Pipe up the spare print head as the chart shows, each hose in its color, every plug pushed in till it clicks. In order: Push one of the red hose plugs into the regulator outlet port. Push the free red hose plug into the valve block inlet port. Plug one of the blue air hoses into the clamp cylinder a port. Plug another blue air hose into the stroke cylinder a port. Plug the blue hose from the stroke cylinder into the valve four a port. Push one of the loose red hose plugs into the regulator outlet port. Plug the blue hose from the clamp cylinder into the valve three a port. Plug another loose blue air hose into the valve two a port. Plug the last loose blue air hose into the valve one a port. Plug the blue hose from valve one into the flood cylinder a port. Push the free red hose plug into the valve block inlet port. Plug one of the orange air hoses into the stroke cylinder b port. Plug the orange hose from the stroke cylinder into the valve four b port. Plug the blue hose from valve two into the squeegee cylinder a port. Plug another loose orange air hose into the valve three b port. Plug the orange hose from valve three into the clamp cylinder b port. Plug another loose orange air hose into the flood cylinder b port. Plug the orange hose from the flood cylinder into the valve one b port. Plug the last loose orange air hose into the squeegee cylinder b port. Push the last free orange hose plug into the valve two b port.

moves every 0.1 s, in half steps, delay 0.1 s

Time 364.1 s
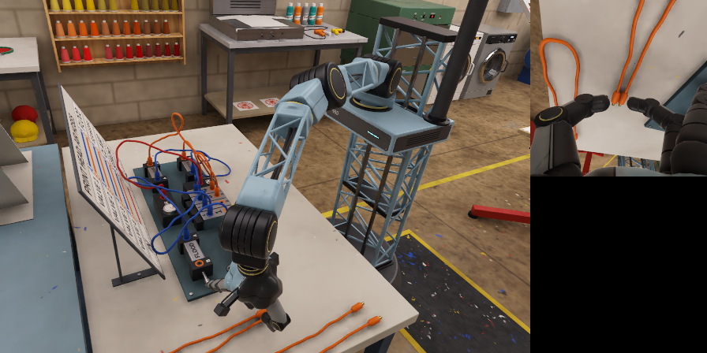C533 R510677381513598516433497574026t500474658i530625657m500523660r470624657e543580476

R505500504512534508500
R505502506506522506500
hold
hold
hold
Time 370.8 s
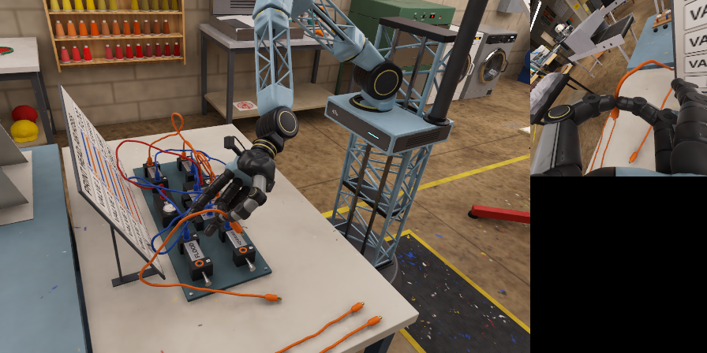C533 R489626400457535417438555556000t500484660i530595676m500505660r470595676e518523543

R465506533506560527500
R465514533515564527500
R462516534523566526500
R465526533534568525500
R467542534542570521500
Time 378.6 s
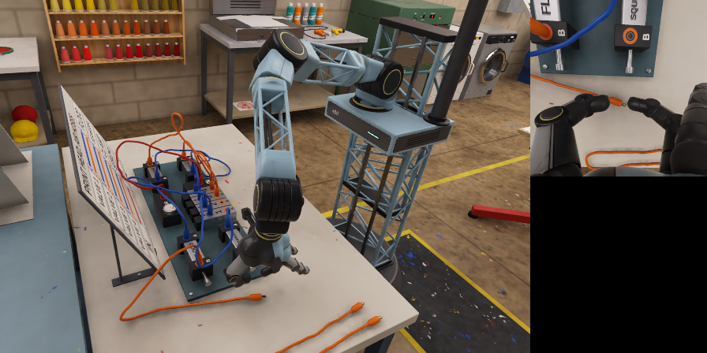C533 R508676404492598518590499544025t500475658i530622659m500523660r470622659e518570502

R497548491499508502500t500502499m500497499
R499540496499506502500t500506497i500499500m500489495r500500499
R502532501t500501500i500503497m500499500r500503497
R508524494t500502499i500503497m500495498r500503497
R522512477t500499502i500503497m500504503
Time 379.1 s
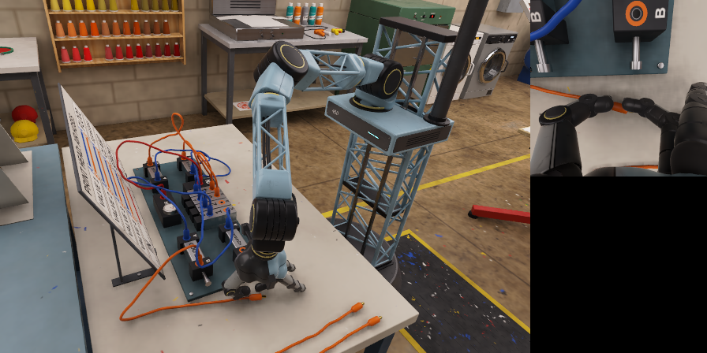C533 R507686402492598518592500539011t500480657i530619662m500515658r470620661e519576498

R532506464i500503497m500503502r500505495
R538506459t500498502i500503497r500505495
R534498464i500503497r500506495
R527484475i500504497r500506494
R517468484
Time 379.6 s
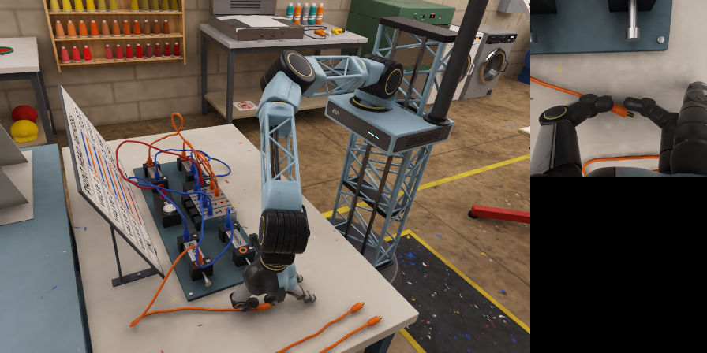C533 R513686394493598518592500539015t500480658i530616664m500518660r470624658e525578491

R506454495t500499501r500500499
R501448502i500505496r500499501
R501448504t500500499i500505496r500498502
R501460504i500504496
hold
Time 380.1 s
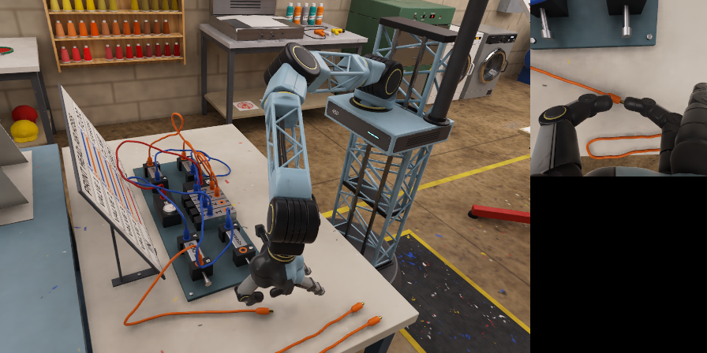C533 R514674393492598518592500539016t500479658i530623659m500518660r470625656e526572492

Ri500503497
R502502501i500503497
hold
hold
hold
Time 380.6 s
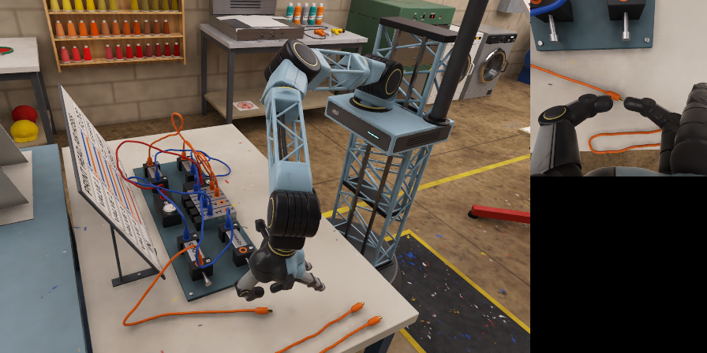C533 R514673393492598518592500539016t500479657i530621661m500518660r470625657e526572492

R495488496500480492500t500497500i500503497m500504500
R488474492503458484500t500495500m500506500
R482468490503440478500m500505500e496542493
R484474491503432476500i500503497e499552489
R483484493501430475500e502552486
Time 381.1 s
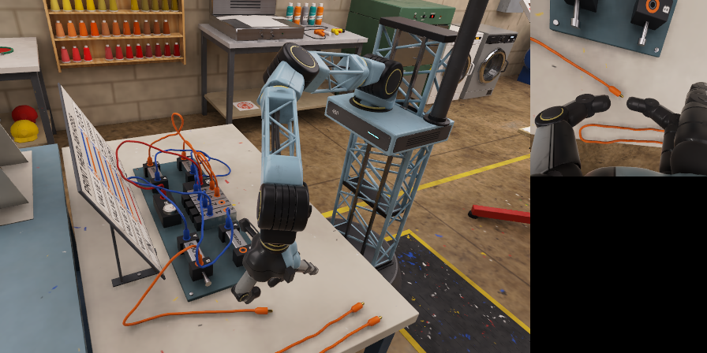C533 R511668391499598518571488570025t500475657i530619662m500523660r470625657e524576492

R482494490497432474500i500503497
R484506491495432475500i500503497
R488520492493430475500i500503497
R493534496492432477500i500503497
R493548496493448481500i500504496
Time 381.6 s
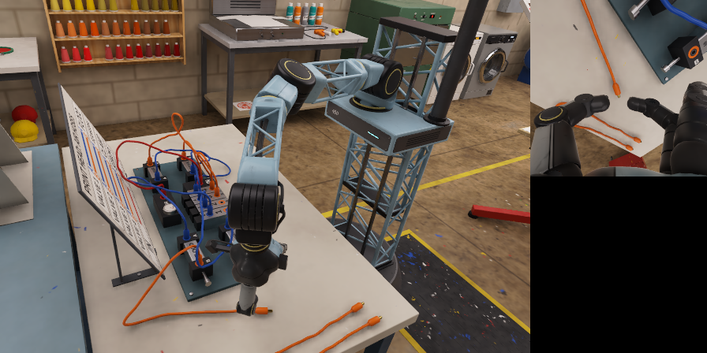C533 R507670388511598516514482597026t500474657i530616664m500524660r470625657e524586490

R492552498495468488500
R498536499497484495500i500506495
hold
R503498503498500501500
Ri500505496
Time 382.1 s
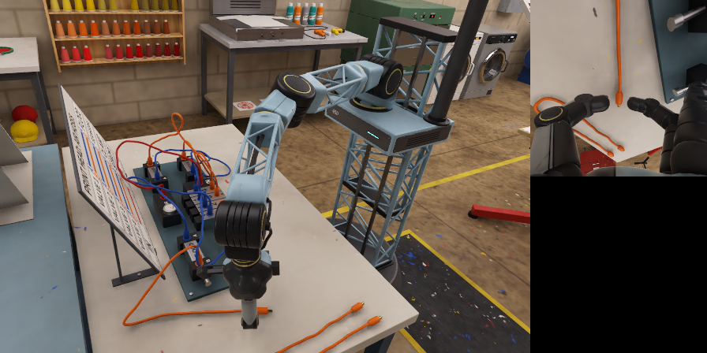C533 R506677387513598516498484599026t500474657i530618663m500524660r470625657e525591489

Ri500505496
R503500503i500505496
Ri500505496
hold
R503500503
hold
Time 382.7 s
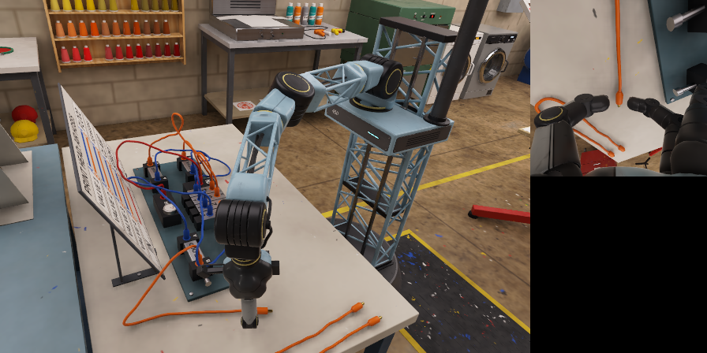C533 R506677387513598515499485599026t500474657i530623659m500524660r470625657e525591489

Ri500502498
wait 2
R506526508501500498500t500502501i500502498m500498500
R507550512t500505501m500495500
R507558512499500498500
R506542508t500502499i500502498m500496498r500499501
R505520506t500507496i500499500m500489494r500495504
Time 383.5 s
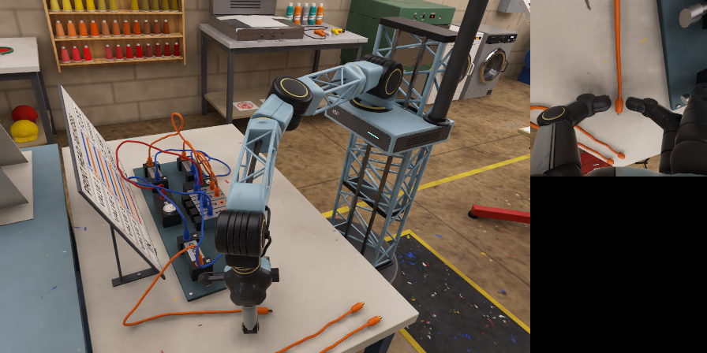C533 R507685389515598515498485599018t500478658i530622660m500520660r470625657e523596490

R505510506t500501500i500503497m500499500r500501500
Rt500501500i500503498m500496499r500499501
R503502505t500498502i500506495m500505503r500502498
Rt500498502r500501499
Rt500500502m500500502
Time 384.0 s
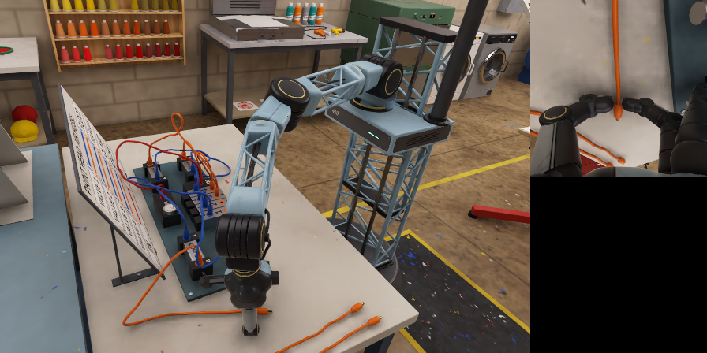C533 R507687389515598515498485599012t500480656i530623659m500516659r470623658e523596491

Rt500504502i500501499m500496501
Rt500504501
Rt500504501m500495500
R503504503t500503501m500495500
Rt500503501m500495500
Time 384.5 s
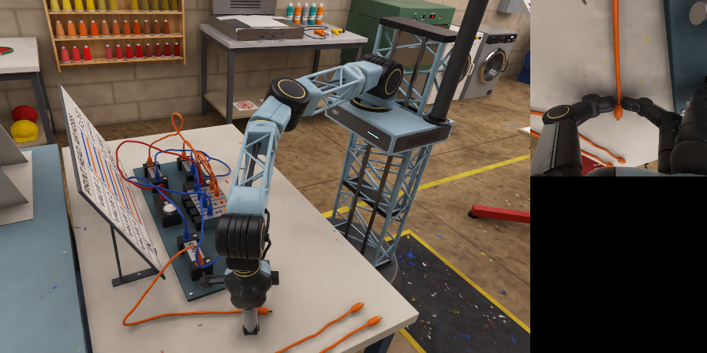C533 R507687389515598515498485599005t500484657i530623658m500513660r470625656e523596491

Rt500499500m500498499r500499501
Rt500504498i500499501m500491495r500495504
Rt500509495i500495504m500484490r500493506
Rt500511494i500491507m500481488r500493506
R503498503i500491507r500492506
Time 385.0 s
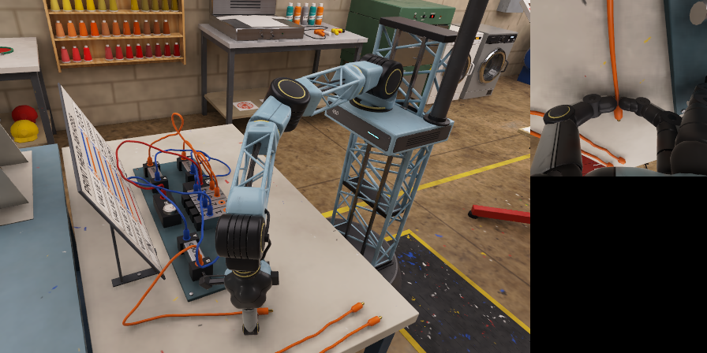C533 R507687389515598515498485599000t500486657i530620661m500509659r470620661e523596491

R503480503t500510495i500492506r500492506
R503464503t500508496i500492505m500486492r500492506
R501454502t500505498i500492505m500491495r500492505
R501460502i500492505m500492496r500492505
R502476501i500492505r500492505
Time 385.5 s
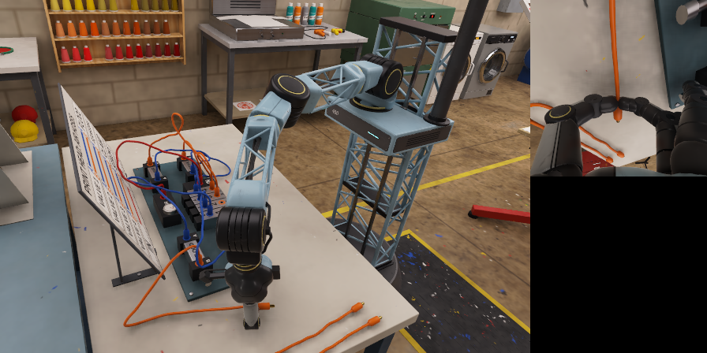C533 R507680389515598515498485599000t500487657i530607670m500508660r470608669e522592492

Rt500504498i500493504m500493496r500492505
Rt500503499i500498501m500495497r500495503
Ri500502498r500501499
Ri500505496r500505497
R505482510i500506496r500506496
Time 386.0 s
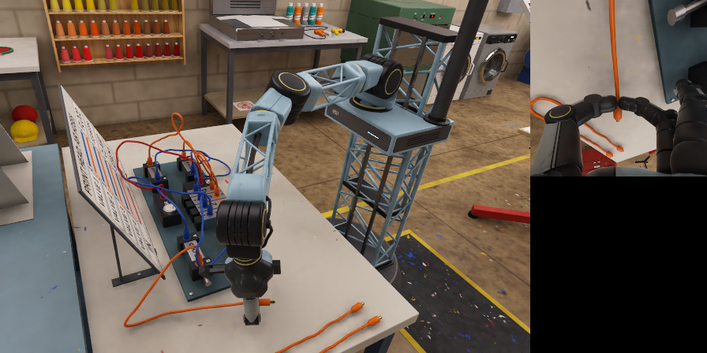C533 R507678389515598515498485599000t500486657i530602673m500509660r470602673e523591491

R508454521502500501500i500505497r500505497
R511426541503502505500i500504498r500504498
R515416559506502508500r500503498
R522420578510504516500i500503499r500502498
R527430590516504524500i500502499r500502498
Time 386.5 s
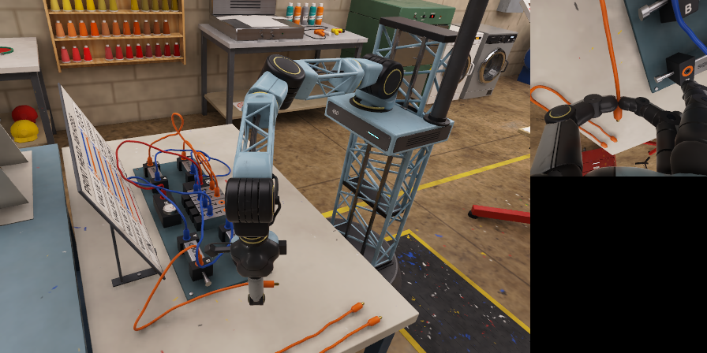C533 R510664398511598517500483598000t500486658i530608669m500509660r470608669e515576502

R529442597519504535500m500493496r500502499
R528450601522504544500t500504498
R518454604522504557500t500505498m500492496
R506456604523502568500m500491495r500499501
R488460601519500575500t500506497i500499500m500490494r500498501
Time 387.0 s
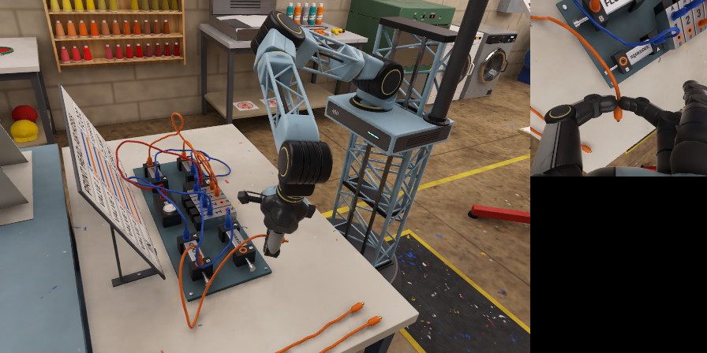C533 R515651423475591532513470595000t500486658i530610668m500509660r470611668e519550510

R473464596514498577500i500498501m500489494
R457468592507492580500t500507496i500498501r500498501e542446492
R446472586501486580500t500506497i500498501m500490495r500498501e533460493
R436474585496480576500t500503498i500501500m500494497r500501500e523468501
R432474586489474572500i500503498m500495497r500503498e514470510
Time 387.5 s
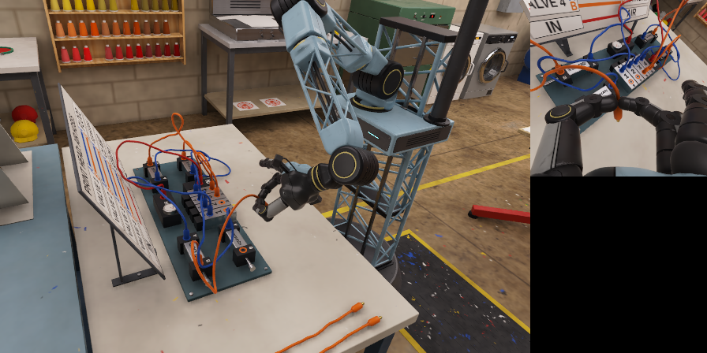C533 R504642446423555533525478594000t500486658i530608669m500509660r470608669e529533511

R431478590486470560500i500505497r500505497e499476525
R430486592483470547500t500504498i500504497m500494497r500504497e484482537
R438512581484474533500t500505498m500493496e471506533
R450542566487480521500i500501500m500492496r500501500
R469570539495488511500t500506497i500499501m500491495r500499501
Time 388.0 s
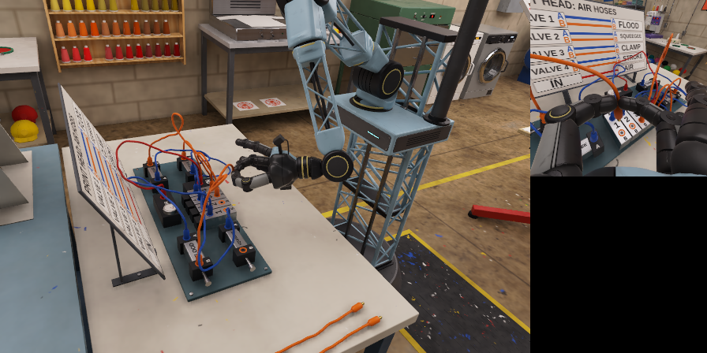C533 R487640466402521507507498600000t500486658i530613666m500509661r470613666e526530519

R487580517i500497502r500496502
R499580504i500496502r500498501
R503572503i500494504r500494504e498556453
R501546502i500492505r500492505e513532458
R504520499t500507496i500492505m500489494e511512476
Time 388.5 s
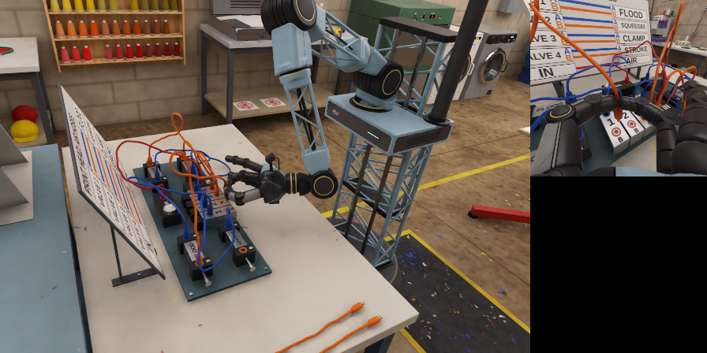C533 R483658470402517504504500600000t500486658i530608669m500509661r470609669e523543510

Rt500508495i500493504m500487492r500493504
Rt500506496i500494503m500490494r500494503
Rt500506497m500491495r500494503
Ri500496502
Ri500496501r500496502
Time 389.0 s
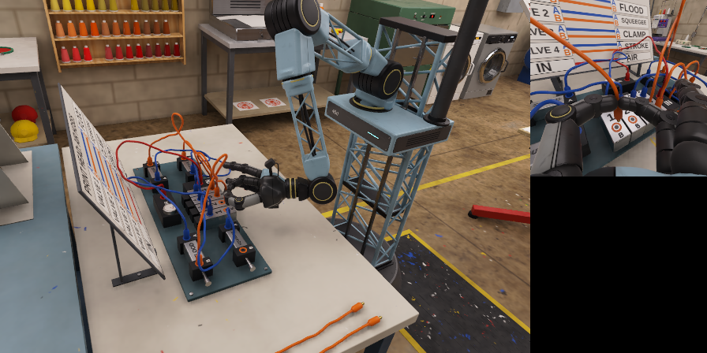C533 R484659469402518504504500600000t500487658i530599675m500509660r470598675e524543509

R501500502i500497501
Ri500497501
Rr500498500
R502504501
R503510497
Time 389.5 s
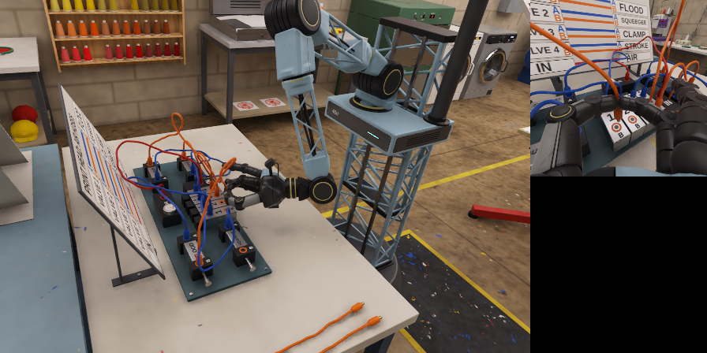C533 R484659469402518504504500600000t500487658i530595676m500509660r470594676e524543509

R503516497
R503516497
R502516499
R502514501
R502514501
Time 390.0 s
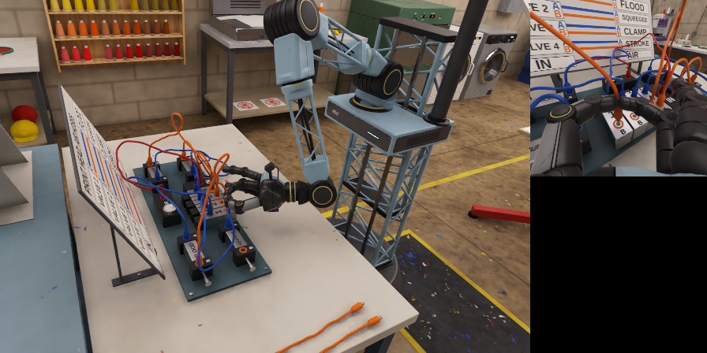C533 R484662469402518504504500600000t500487658i530594676m500509660r470594676e523546507

R502514501
R505512504
R508510507
R508510507t500507496m500490494
R507512504m500488493
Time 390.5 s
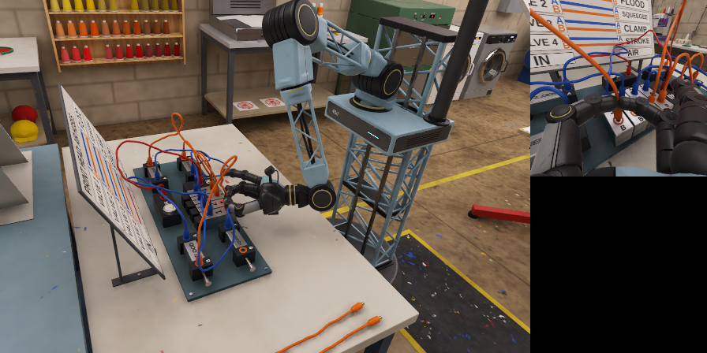C533 R484665469402517504504500600000t500486658i530594676m500509661r470594676e523548507

Rt500509494m500486491
Rt500510494m500484490
Rt500511493m500482489
Rt500513492m500481487
hold
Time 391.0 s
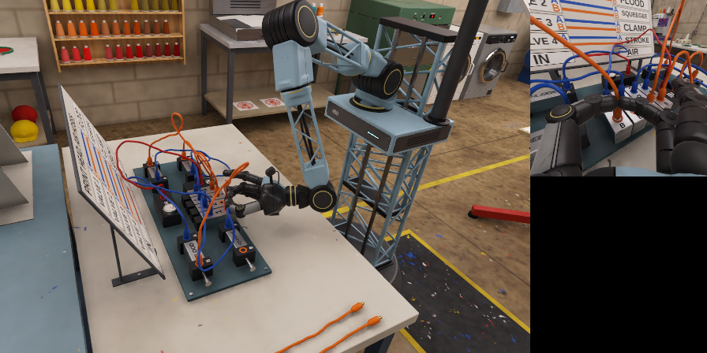C533 R484665469402517504504500600000t500486658i530594676m500508661r470594676e523549506

hold
R503508503m500481487
R503512503t500518488i500502499m500473480r500502499
R503516503t500520486m500470476
R504520501t500519487m500472478
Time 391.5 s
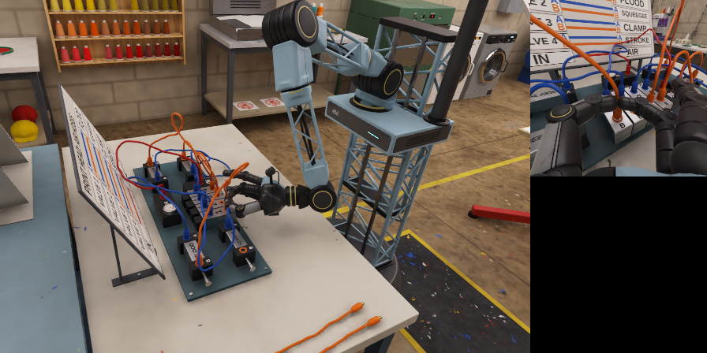C533 R484666469402517504504500600000t500487658i530595676m500508660r470595676e522549506

R504522501t500517489i500503499m500475482r500503499
R501520502500500500500t500514491i500504498m500478485r500505498
R503518503t500512493i500506497m500481488r500506497
Rt500510494i500507496m500484490r500507497
R502518501t500508496i500508496m500488493r500508496
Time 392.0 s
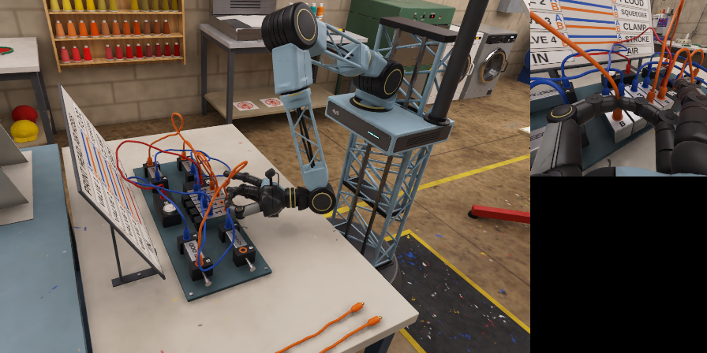C533 R484667469401517504504500600000t500488658i530600673m500508660r470600673e522551506

Rt500506497i500508495m500491495r500508496
Rt500504498i500508495m500494497r500508495
Rt500505497i500507495m500492496r500507495
hold
Ri500504498m500490495r500503498
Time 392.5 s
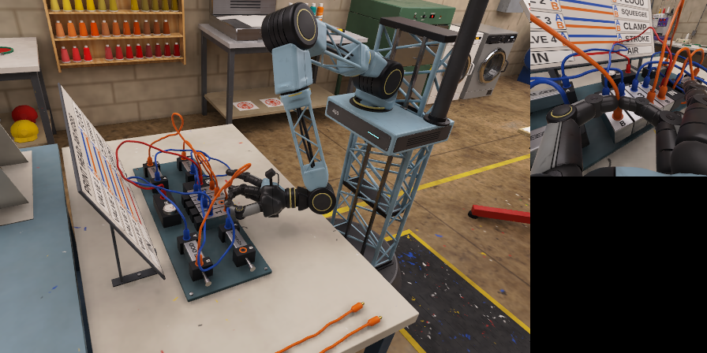C533 R484667469402517504504500600000t500487659i530612667m500509661r470612667e522551506

hold
Rt500507496m500489494
Ri500499501m500488493
hold
Rt500508495m500487492r500499501
R501512502500500500500t500505496i500502499m500491494r500501500
R502504501t500496498i500506495m500502497r500505496
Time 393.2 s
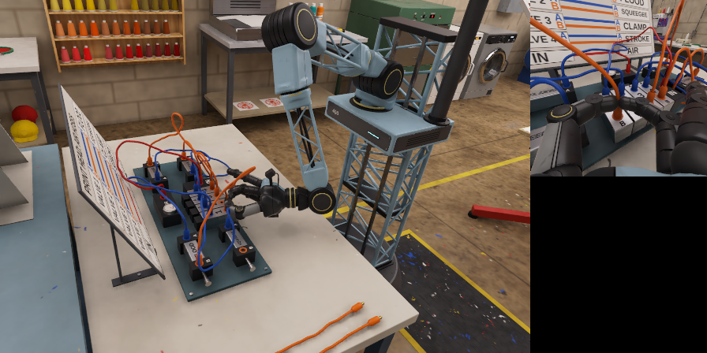C533 R484667469402517504504500600000t500487658i530614666m500509661r470614666e522551506

R502500501t500489499i500508493m500512499r500509492
R504500501499500502500t500487500i500509492m500515500r500509492
R521490500t500488501i500509492m500514501e518490482
R544478501t500494501i500508493m500507501e543472467
R563460498502502499500t500498500m500502500e551456472
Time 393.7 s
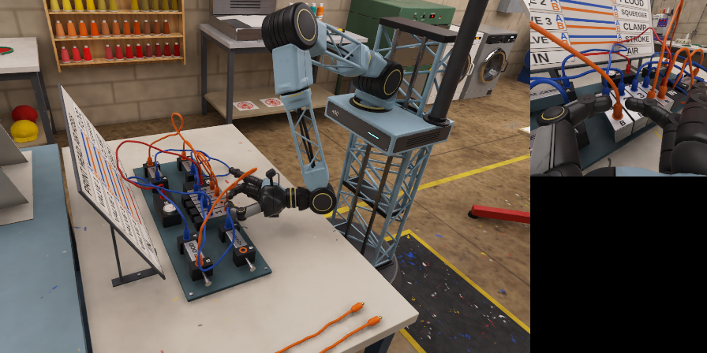C533 R486666469401516504504501600025t500475658i530622660m500523660r470624657e527547503

R565452499507506496500i500503497e562444475
R565442501522518484500i500500499e566426491
R572434497538530470500e558418509
R582418492547536456500e540414535
R584406486546534445500e528416552
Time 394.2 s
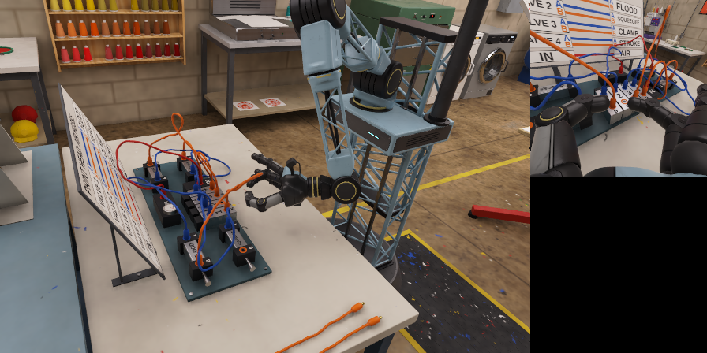C533 R503652469406527520515481597027t500474658i530624657m500524660r470624657e542528502

R580396470540526439500e519424562
R572396449533520433500i500500501e506444556
R565414424524514430500e489478534
R567444403515508429500i500500501e475516505
R571474390508500431500e467546479
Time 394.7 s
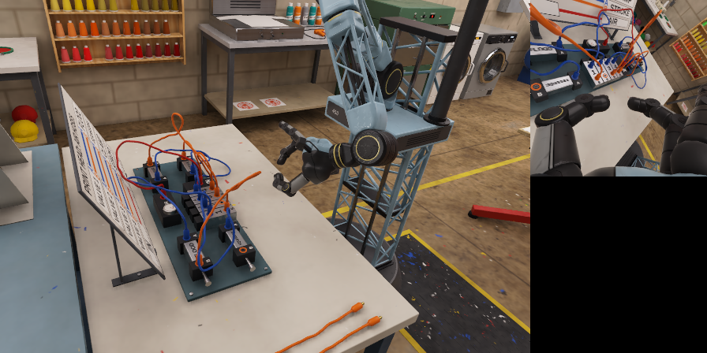C533 R522629457436561547510446584027t500474658i530625657m500524660r470624657e544516513

R574496387503496434500e462564466
R572516388496492436500e458576460
R570536394492488439500
R566554399486486443500
R562572406483486447500
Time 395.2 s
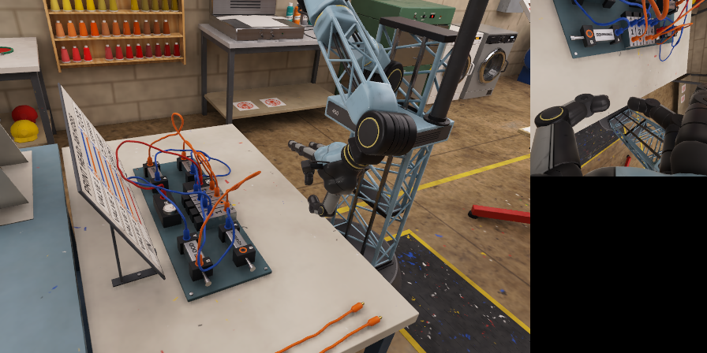C533 R540632429473586544475450583027t500474658i530623658m500524660r470624657e536532504

R558584411479486452500
R555592414478484456500
R557592415476484461500
R557594415476486468500
R555596416479490473500
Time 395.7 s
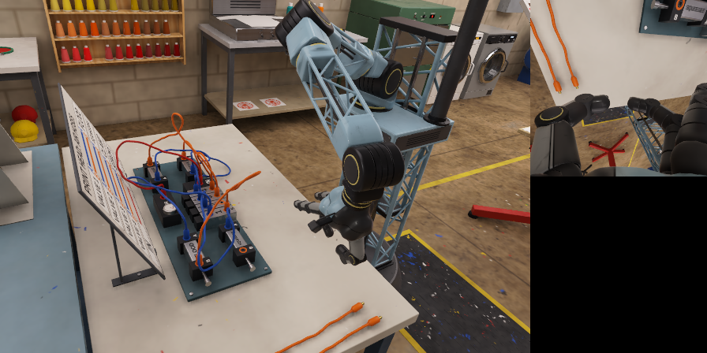C533 R555653406503596528450478584027t500474658i530623658m500524660r470624657e530555495

R551600422482492478500
R541594439484494485500
R525582466488496492500
R510554488i500502498
R502528499496500499500
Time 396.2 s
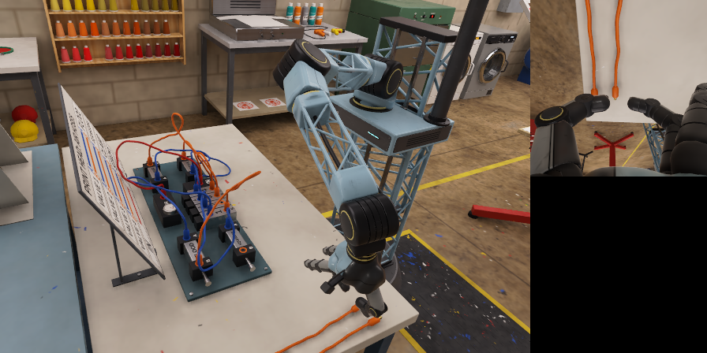C533 R564675391515597518443494582027t500474658i530623658m500524660r470624657e531572487

hold
hold
hold
hold
R501504502i500502498
R506524506t500504500m500496500
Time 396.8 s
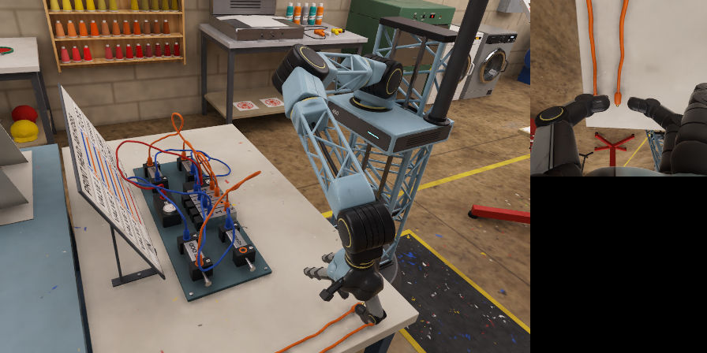C533 R564677391516597517443495582027t500474658i530623659m500524660r470624657e530573487

R509544511500502500500t500505500m500495500
R511546512m500495500
R506532508t500504498i500501499m500493497r500498502
R505522506t500499500i500503497m500499500r500501500
R505520506t500499500i500503497m500498500
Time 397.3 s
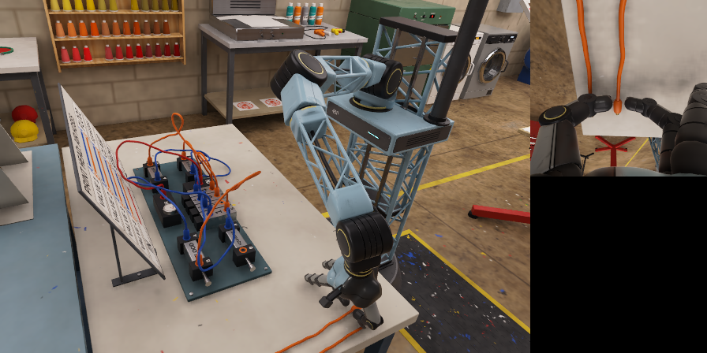C533 R566685393516597517444495582015t500479657i530621660m500517659r470624657e530577487

R503514503t500504498i500500499m500491496r500495504
R503506503t500501501i500505496m500501501r500499500
Ri500503497r500503497
Rt500499502i500503497r500508493
Ri500505496
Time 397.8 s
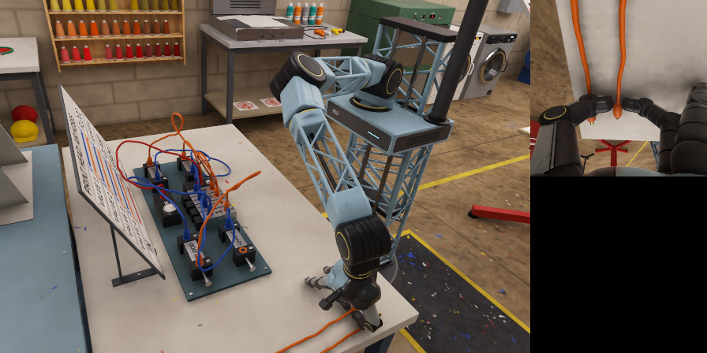C533 R566687393516597516444496583014t500480657i530621660m500517660r470620661e529577487

Rt500502500i500504496m500498500r500504497
Rt500506500m500495500
hold
Rm500495500
Rt500504500m500495500
